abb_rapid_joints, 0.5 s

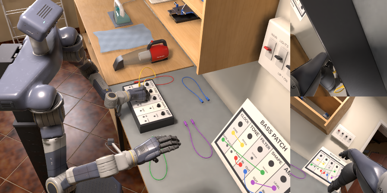R joints 76 32 -45 109 80 -58 -37, 520 -299 1132, 67 32 -67, 61 28 74, 96, tips 15 -12 123, 21 106 124, 4 106 125, -13 107 122, -28 104 102. L joints 79 33 -133 109 -54 -93 16, 415 283 923, 25 93 -28, -97 26 0, 0, tips 15 -37 105, 18 -57 108, 6 -45 62, -11 -43 56, -22 -42 51. Torso joints 627. Base. Camera 489 -1014 2053, -4 74 -67, 100 2 -3
T_ROB_R: MoveAbsJ [76.2,31.9,-45.4,108.9,80.0,-58.3,-37.3], vmax, fine, tool0;
T_ROB_R: g_MoveTo 96.0;
T_ROB_R: Set_thumb [14.9,-12.1,123.1];
T_ROB_R: Set_index [21.1,105.7,124.2];
T_ROB_R: Set_middle [4.0,106.4,125.3];
T_ROB_R: Set_ring [-12.5,106.7,121.6];
T_ROB_R: Set_little [-28.1,104.4,102.2];
T_ROB_L: MoveAbsJ [79.1,32.7,-133.5,108.8,-53.6,-92.9,15.8], vmax, fine, tool0;
T_ROB_L: g_MoveTo 0.0;
T_ROB_L: Set_thumb [14.8,-36.7,105.1];
T_ROB_L: Set_index [18.5,-56.6,108.1];
T_ROB_L: Set_middle [6.3,-45.1,62.5];
T_ROB_L: Set_ring [-10.6,-42.8,55.9];
T_ROB_L: Set_little [-22.0,-41.5,51.0];
Set_torso [626.8];
Set_base [0.0,0.0,0.0];

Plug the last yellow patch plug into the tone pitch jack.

T_ROB_R: Set_ring [-12.6,106.7,121.6];
T_ROB_L: MoveAbsJ [78.7,32.5,-132.6,109.2,-53.3,-93.0,14.6], vmax, fine, tool0;
T_ROB_L: Set_thumb [20.6,-56.8,91.2];
T_ROB_L: Set_index [23.4,-35.7,92.2];
T_ROB_L: Set_middle [6.3,-45.1,62.6];
T_ROB_L: Set_ring [-9.9,-43.7,55.2];
T_ROB_L: Set_little [-21.5,-41.5,50.9];
Set_base [0.1,0.0,0.0];
